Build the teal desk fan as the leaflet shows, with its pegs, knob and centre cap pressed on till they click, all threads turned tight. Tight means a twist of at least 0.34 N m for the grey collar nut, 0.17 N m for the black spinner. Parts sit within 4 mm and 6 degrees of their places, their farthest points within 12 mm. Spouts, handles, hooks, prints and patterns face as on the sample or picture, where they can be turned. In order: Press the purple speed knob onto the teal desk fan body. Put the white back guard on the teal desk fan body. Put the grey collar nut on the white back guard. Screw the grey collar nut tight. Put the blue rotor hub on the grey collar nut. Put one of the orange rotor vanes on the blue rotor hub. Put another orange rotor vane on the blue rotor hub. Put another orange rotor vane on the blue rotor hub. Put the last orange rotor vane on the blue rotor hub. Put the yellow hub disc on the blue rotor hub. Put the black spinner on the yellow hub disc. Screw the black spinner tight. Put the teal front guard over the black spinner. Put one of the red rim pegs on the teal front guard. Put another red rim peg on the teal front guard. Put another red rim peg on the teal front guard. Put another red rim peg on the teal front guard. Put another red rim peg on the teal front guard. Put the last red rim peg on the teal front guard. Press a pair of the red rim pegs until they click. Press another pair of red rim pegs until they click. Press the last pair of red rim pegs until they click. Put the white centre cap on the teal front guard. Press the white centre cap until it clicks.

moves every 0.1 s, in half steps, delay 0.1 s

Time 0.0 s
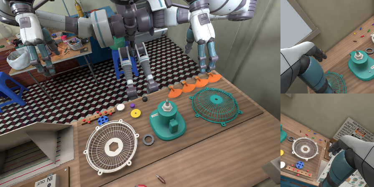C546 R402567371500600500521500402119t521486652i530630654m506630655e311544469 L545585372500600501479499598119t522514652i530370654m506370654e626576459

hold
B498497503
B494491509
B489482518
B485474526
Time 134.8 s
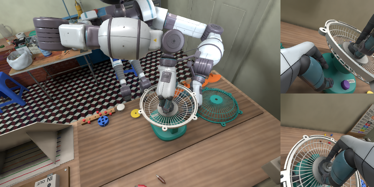C546 R512620343501600501459501409027t517525653i523589655m509555579e411548382 L528648355422560481466485593018t521469653i522415655m509446593e610626493

R502504496502520502500t513529493
hold
hold
R500504496500510500500e510496503
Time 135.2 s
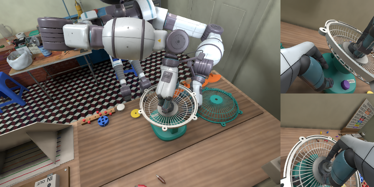C546 R512620343500600501450501413027t516525653i524589655m509555578e414548382 L528648355422560481466485593018t521469653i522415655m509446593e610626493

R500504496500516500500t515529493e516496504
R502504496500520500500
R502504496502520500500t517530493i502473493
hold
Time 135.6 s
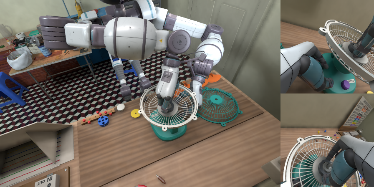C546 R512620343501600500444501417027t515525653i524589655m509555579e416548383 L528648355422560481466485593018t521469653i522415655m509446593e610626493

hold
R502504496 Li495490501
Rt519530493
hold
Rt510515498i500486497 L500520500
R502502496t499500500i500499500 L500508500
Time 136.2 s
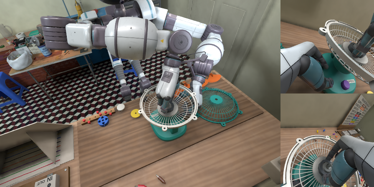C546 R512620343501600501442501418027t515525653i524589655m509555579e417548383 L528648355422560481466485593018t521469653i522415655m509446593e610626493

R502498496t500499500i500501500 L506494501
R502496496 L516482502
R502490498t502500500i500501500 L536466506
R500480500t502500500i500501500 L557452512i499505499
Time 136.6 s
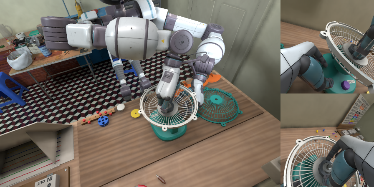C546 R513619342501600501441501419030t513522653i524590655m509555578e417548383 L529646355422561483466483593023t521469653i521406656m509446593e611625493

R500460500t502496500i499505500m500500501e503480508 L565452515i501509499
R500438500t504494500i499508500m500499507e504466515 L551464512i501509499
R500428500t505492501i498510500m500498509 L529480507
R500438500m500498509 L514492504
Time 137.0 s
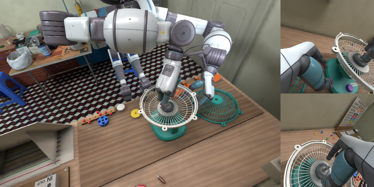C546 R513610342501600501440501420037t517518653i524596655m509555582e417544384 L541637358422561483466482592019t521469653i522413655m509446593e614620498

R498460500t503497500m500500507
R500482498i499501500m500501505 L500502498
Rm500501504
hold
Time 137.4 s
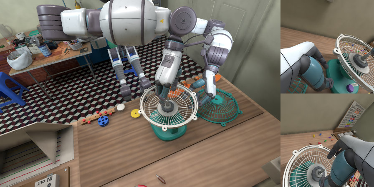C546 R513602342501600501440501420043t521514653i522601655m509554591e417540386 L542636358422561483466482592019t521469653i522414655m509446593e614620499

hold
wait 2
R500500502
R500498502
hold
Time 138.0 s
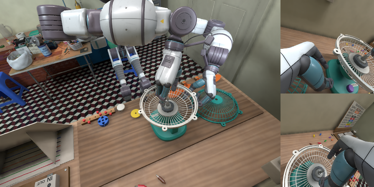C546 R513603342501600501440501420043t521514653i522602655m509554593e417540386 L542636358422561483466482592019t521469653i522414655m509446593e614620499

R498498502
hold
R500500500
hold
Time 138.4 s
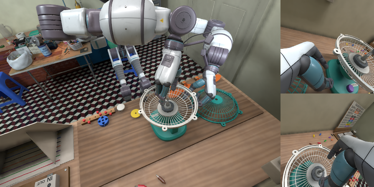C546 R512602343501600501440501420043t521514653i522602655m509554593e417540386 L542636358422561483466482592019t521469653i522414655m509446593e614620499

L492506499
L482512496
L474518495e497504492
L470520495e495504487
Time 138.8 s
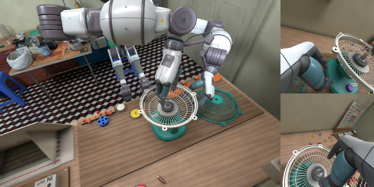C546 R513602343501600501440501420043t521514653i522602655m509554593e417540386 L539638358422561483466482592019t521469653i522414655m509446593e614620498

L470522495e495508489
L468524495e493512487
L471522493
L469520493
